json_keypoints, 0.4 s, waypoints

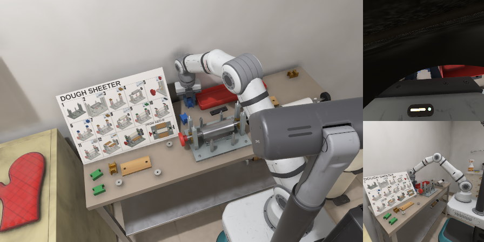R 659 164 781, 0 0 -100, -15 -99 0, 26. Base. Camera -227 367 1697, 65 -11 -75, -28 -95 -10
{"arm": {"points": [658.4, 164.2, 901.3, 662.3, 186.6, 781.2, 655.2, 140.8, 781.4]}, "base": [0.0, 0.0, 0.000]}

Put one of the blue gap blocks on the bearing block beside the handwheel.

{"arm": {"points": [601.5, 177.0, 1004.9, 603.0, 187.0, 884.9, 600.8, 166.7, 884.9]}}
